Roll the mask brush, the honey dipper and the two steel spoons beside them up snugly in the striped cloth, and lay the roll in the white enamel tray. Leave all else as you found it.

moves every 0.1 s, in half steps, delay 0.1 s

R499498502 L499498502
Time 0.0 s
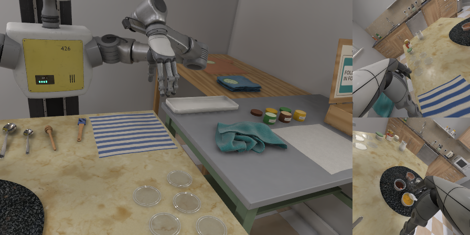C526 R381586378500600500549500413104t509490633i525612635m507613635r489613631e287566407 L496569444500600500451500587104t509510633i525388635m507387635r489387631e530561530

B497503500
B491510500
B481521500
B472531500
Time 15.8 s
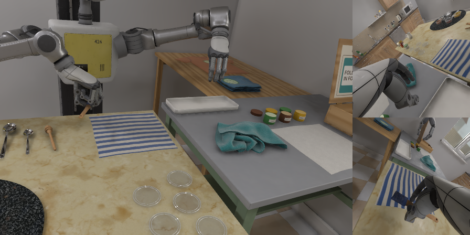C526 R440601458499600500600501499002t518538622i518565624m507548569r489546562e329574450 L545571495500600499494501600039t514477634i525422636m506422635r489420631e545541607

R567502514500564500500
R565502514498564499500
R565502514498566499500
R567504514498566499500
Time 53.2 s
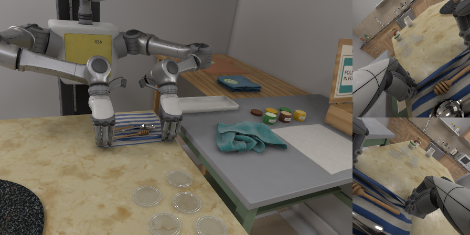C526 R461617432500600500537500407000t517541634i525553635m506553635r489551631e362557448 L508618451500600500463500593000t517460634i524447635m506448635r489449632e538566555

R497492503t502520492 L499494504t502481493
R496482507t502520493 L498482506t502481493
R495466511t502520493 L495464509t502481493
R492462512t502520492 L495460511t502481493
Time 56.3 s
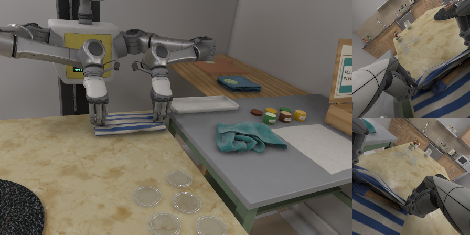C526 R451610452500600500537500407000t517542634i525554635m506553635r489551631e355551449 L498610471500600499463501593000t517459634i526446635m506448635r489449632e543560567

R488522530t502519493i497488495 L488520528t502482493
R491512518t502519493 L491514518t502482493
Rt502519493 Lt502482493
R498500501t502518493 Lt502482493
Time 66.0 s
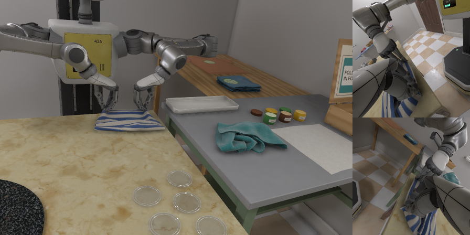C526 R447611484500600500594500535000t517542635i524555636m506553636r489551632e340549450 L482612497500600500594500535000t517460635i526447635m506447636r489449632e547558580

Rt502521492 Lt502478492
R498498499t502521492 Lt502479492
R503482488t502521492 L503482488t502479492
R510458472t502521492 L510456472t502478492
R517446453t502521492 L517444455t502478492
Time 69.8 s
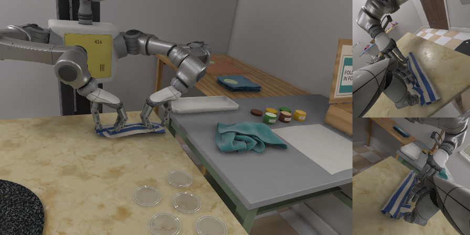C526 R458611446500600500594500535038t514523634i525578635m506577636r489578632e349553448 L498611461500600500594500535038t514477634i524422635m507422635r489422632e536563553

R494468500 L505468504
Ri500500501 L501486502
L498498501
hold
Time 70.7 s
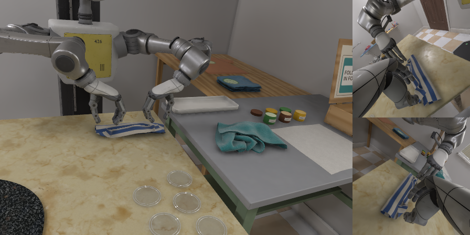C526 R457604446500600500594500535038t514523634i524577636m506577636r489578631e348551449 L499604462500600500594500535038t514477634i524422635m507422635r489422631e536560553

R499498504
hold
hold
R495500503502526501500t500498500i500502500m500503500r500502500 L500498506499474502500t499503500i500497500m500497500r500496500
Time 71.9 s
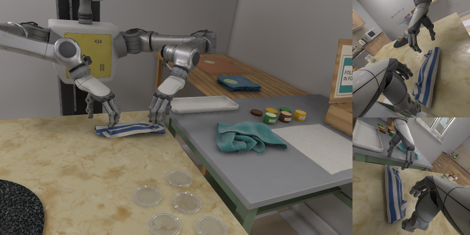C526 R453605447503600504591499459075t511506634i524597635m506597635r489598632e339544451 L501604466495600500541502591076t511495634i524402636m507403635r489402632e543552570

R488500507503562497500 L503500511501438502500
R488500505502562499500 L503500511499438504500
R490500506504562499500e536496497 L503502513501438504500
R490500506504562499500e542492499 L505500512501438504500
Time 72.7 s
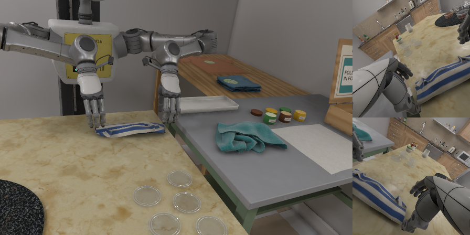C526 R449605449509600503535500406078t511504634i524597635m506597635r489598632e348545450 L503605469492600496465501594077t511495634i524402636m507402635r489402632e544552573

L498498501
R499504502 L498502501
R499524504500504500500 L501522498502504499500
R500544506500508500500 L502542492502506501500
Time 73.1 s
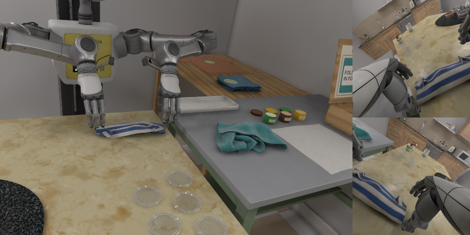C526 R450606449508600503535500406078t511504634i524597635m506597635r489598632e349544450 L503606469492600496465501594077t511495634i524402636m507402635r489402632e544552573

R501548504500508500500 L505550491500506500500
R499542504500506500500 L502544492498506499500e500522492
R499532504 L499532498e500514494
R497524503 L498520499e500514494
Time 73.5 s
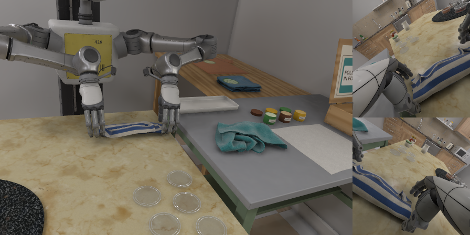C526 R450615450508600503531500405078t511504634i524597635m506597635r489598632e352550449 L504615467492600497469500595077t511495634i524402636m507402635r489402632e544557572

R498512501 L499512502500500500500
hold
hold
Rm500501501
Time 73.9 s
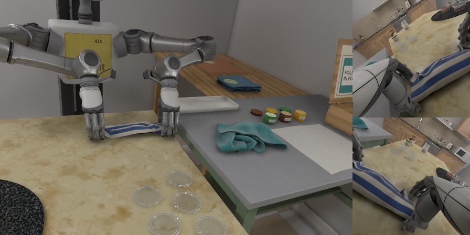C526 R450618450508600502530500405077t511504634i524597635m506597635r489598632e352552449 L504618467492600497470500595077t511495634i524402636m507402635r489402632e544559571

hold
Ri500497501m500498501r500499500 Lt500498500i500501500m500502501r500501500
Rt501503500i500493501m500495501r500496500 Lt501495500i500504500m500505500r500504500
Rm500495500
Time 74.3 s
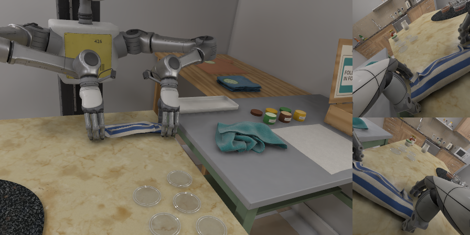C526 R450617450509600502530499405077t511504634i524596635m506597635r489598632e352552448 L504618467492600497470501595076t511495634i524403636m507402635r489402632e545559571

Rt501503500m500495500r500495500 Lt501495500i500504500m500505500r500505500
Rt501504500i500497500m500495500r500495500 Lt501496500i500504500m500505500r500505500
Ri500497500m500495501r500495500 Lt501496500i500504500r500505500
Rt501504500i500496500r500495500 Lt501496500i500504500m500505500r500505500
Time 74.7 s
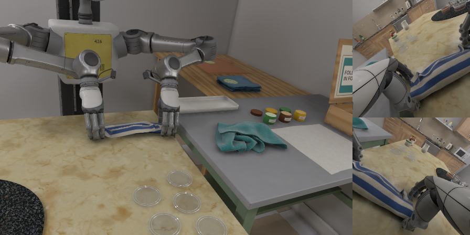C526 R450618450509600502530499405068t512508634i524590636m507595635r489591632e352552448 L504618467492600497470501595065t512489634i524408636m507406635r489409632e545559571

Rt501504500i500496499m500495500r500495500 Lt501496500i500505500m500505500r500505500
R499500504t501504500i500496500r500495500 Lt501496500i500505500r500505500
Rt501504500i500495500m500495500r500495500 L498502501t501496500i500505500m499505500r500505500
Rt501504500i500495500m500495500r500495500 Lt501496500i500505500m499505500r500505500
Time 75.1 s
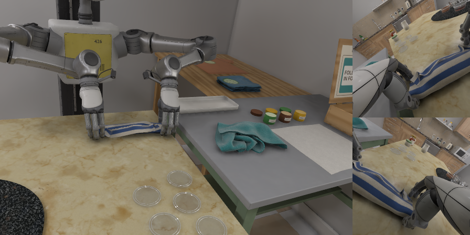C526 R450617450508600502530500405060t512513634i524585636m507592635r489585632e352552449 L504618467492600497470501595056t513484634i524414636m507410635r489415632e545559571

R498500501t501504500i500494500m500495500r500495500 L498504501i501505500r500505500
R498502501t501504500i500494500m500495500r500495500 Lt501497501i501505500m500505501r500505500
Rt501504500i500495500m500495500r500494500 Lt500497501i500505500r500506500
Rt501504500i500494500r500494500 Lt501496500i500506500r500506500
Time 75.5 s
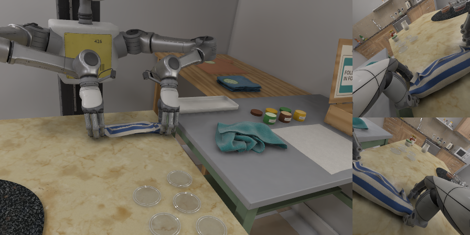C526 R450617450508600502530500405051t513517634i524578636m507589635r489580632e352552449 L504618467492600497470501595049t513481634i525419636m506412635r489420632e544559571

Rt501504500i500494500m500495500r500494500 Lt501495500i500506500m500505500r500506500
Rt501504500i500494500m500495500r500494500 Lt501494500i500506500r500506500
R499502502t501504500i500494500r500494500 Li500506500m500505500r500506500
Rt501504500i500494500m500495500r500494500 Lt501495500i500506500m500505500r500506500
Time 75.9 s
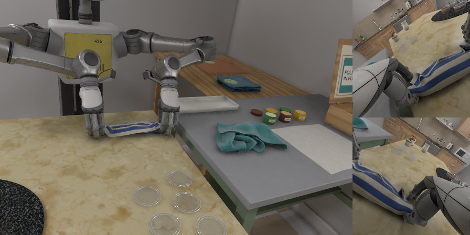C526 R450617450509600502530500405040t514522634i524570636m507585635r489571632e352552449 L504618467492600496470501595039t514475635i525427636m506413635r489429632e545559571

Rt501504500i500494500m500495500r500494500 Lt501494500i500506500m500505500r500506500
Rt501504500i500494499r500494500 Lt501494500i500506500m500505500r500506500
Rt501504500i500494499m499495500r500494500 Lt501494500i500506500m500505500r500506500
Rt501504500i500494500r500494500 Lt501494500i500506500m500505500r500506500
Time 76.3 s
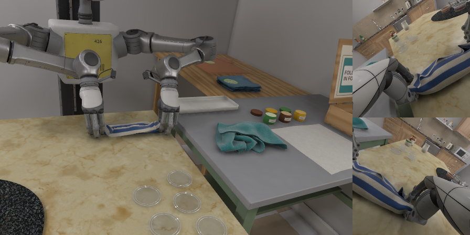C526 R450618450508600502530500405030t515527634i524563635m507582635r489563632e352552449 L504618467492600497470501595029t515471635i525435636m507416635r489436632e544559571

Rt501504500m500496500r500494500 Lt501493499i500507499m500505500r500506500
Rt501505500i500495500m500496500r500494500 Lt501492499i500507499m500505500r500506500
Rt501505500i500494499m500496500r500494500 Lt501492499i500506499m500505500r500506500
Rt501505500i500493499m500496500r500494499 L499502502t501495500i500505500r500506499
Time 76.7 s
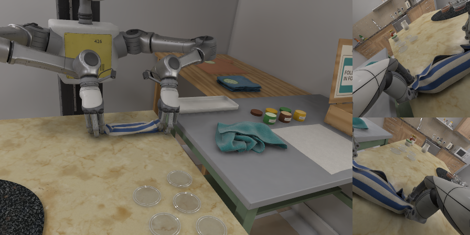C526 R450618450508600502530500405022t515530634i525558636m507578635r489556632e352552449 L504618467492600497470501595016t516464635i525442635m507421635r489444632e544559571

Rt501506500m500496501 Lt501495500i499505500m500505500
Rt501506500i500495499m500496501 L497504503t501495500i499506499m500505500
Rt501507500m500496501 L498504501t501493499m500505500
Rt501508500m500495500 Lt500498499i499503499m500504500
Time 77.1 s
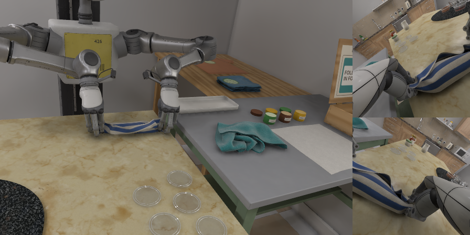C526 R450617450508600503530500405015t516533635i526554636m507575636r489551631e352552449 L504618467492600497470501595010t516461635i526444636m507426635r489449631e544559571

Rt501504499m500494500 Lm500505500
Rm500494500 Lm500504500
Rm500494500 L498506501m500504500
Rm500494500 Lm500504500
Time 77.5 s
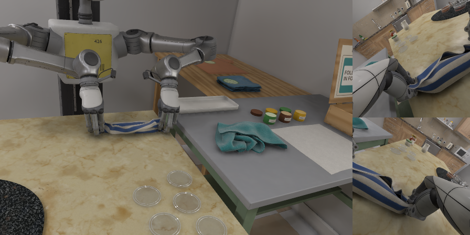C526 R450617450508600503530500405012t516534635i526554636m507569636r489551631e352552449 L504618467492600497470500595008t516463635i525445636m507431635r489449631e544559571

R498502501m500494500 Lm500504500
Rm500495500 Lm500504500
Rm500495500 Lm500504500
Rm500495500 Lm500504500
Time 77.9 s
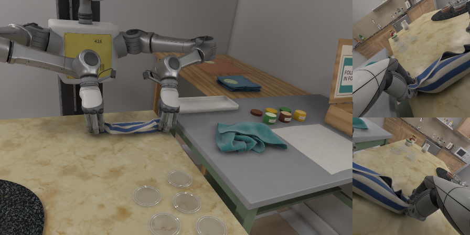C526 R450617450508600503530500405008t516534635i526554636m507562635r489551631e352552449 L504618467492600497470500595006t516463635i525445636m507435635r489449631e544559571

Rm500495500 Lm500504500
Rm500495500 Lm500504500
Rm500495500 Lm500504500
R499504502m500495500 Lm500504500
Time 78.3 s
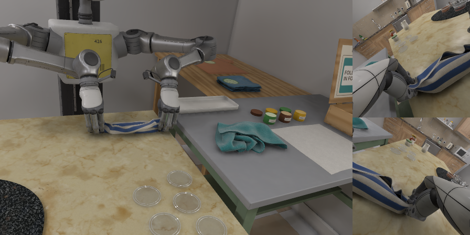C526 R450617450508600503530500405005t516534635i526554636m507556635r489551631e352552449 L504618467492600497470500595004t516463635i525445636m507440635r489449631e544559571

Rt501508498i498496498m500499499 Lm500504500
R499502502t502515496i497492497m499498498 Lm500504500
Rt503522493i497489495m499496497 Lm500504500
Rt503524492i497488495 Lm500504500
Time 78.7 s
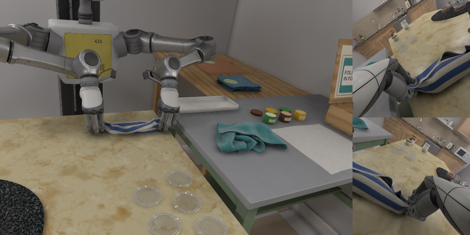C526 R450617450508600503530500405004t516534635i525552635m506555635r489551631e352552449 L504618467492600497470500595001t516463635i525445636m507445635r489449631e544559571

Rt503524493i496488495 Lm500502500
R498502499t503523493 Lt501490498i499506498m499500500
Rt502522493 Lt502483495i498510497m499502499
Rt502522493 Lt503477492i497513495m499504498
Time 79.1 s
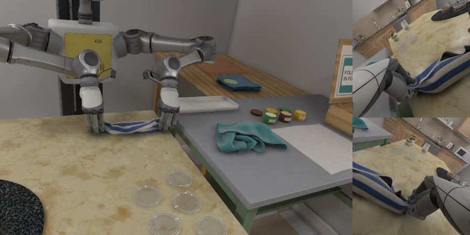C526 R450617450509600503530500405002t516536635i525554636m506555635r489551631e352552449 L504618467492600497470500595001t516463635i525446636m507446635r489449631e544559571

Rt502522493 Lt502478492
Rt502522493 Lt502479492
Rt502522492 Lt502479492
R498502499t502522492 Lt502479492
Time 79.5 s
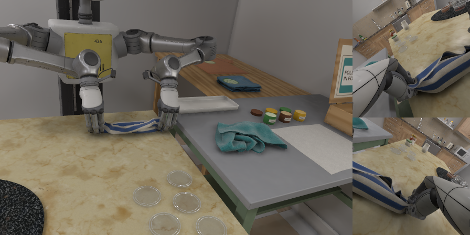C526 R450617450509600503530500405002t516536635i525554636m506555635r489551631e352552449 L504618467492600497470500595000t517461635i527446636m506446635r489449631e544559571

Rt502522492 Lt502479492
Rt502522492 Lt502479492
Rt502522492 Lt502478492
Rt502522493 Lt502478492
Rt502522493 Lt502478492
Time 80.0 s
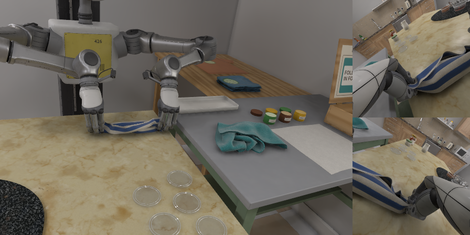C526 R450617450509600503530500405002t516536635i525554636m506555635r489551631e352552448 L504618467492600497470500595000t517461635i527446636m506446634r489449631e544559571

Rt502522493 Lt502478492
R500496500t502522492 L498500501t502478492
R504488501t502522492 L496492499t502478492
R504476501t502522492 L494480498t502479492
R504464501t502522492 L494466500t502479493
R501456502t502521492 L494454500t502479493
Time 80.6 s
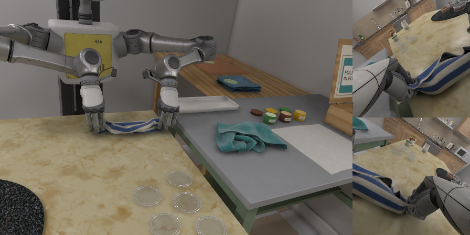C526 R451615450508600503530500405002t516537635i524554636m506555635r489551631e353551449 L503617467492600497470500595000t517461635i527446636m506446635r489449631e544558571

R501450502t502521493 L496446501t502479493
R501446502t502521493 L496444501t502479492m500505498
R502448501t502521493 L496444501t502479492
R499462502t502521493 L496462501t502479493
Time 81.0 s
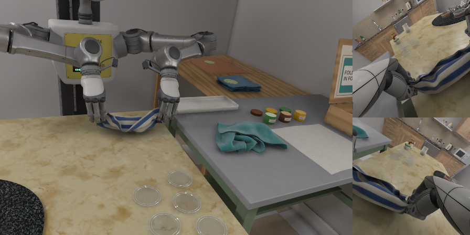C526 R451607450508600503530500405001t516537635i524553635m506555635r489551631e352546450 L503608467492600497470500595000t517461635i527446636m506446635r489449631e544553571

R499484502t502521493e503484505 Lt502479493
Rt502521493e504496501 L498496499t502478492
Rt502521493 Lt502478492
Rt502521493 Lt502478492
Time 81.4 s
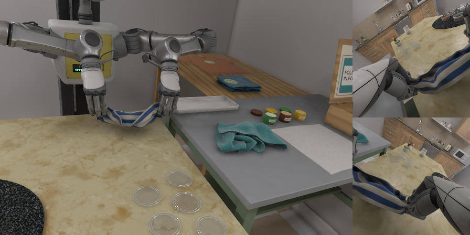C526 R451601450508600503530500405001t516537635i524553635m506555635r489551631e352542451 L502602467492600497470500595000t517461635i527446636m506446635r489449631e543551571

R498498501t502521493 Lt502478492
Rt502521493 Lt502478492
Rt502521493 Lt502478492
R498498499t502521493 Lt502478492
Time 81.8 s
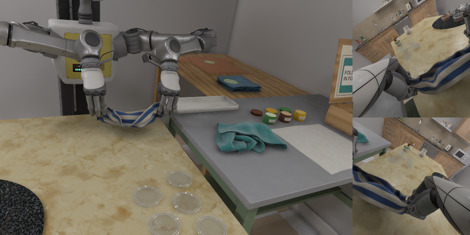C526 R451601450508600503530500405001t516537635i524553635m506555635r489551631e352542451 L502602467492600497470500595000t517461635i527446636m506446635r489449631e543550571

Rt502521493 Lt502478492
Rt502521493 Lt502478492
Rt502521493 Lt502478492
Rt502521493 Lt502478492
R499486504t502521493 L499486502t502478492
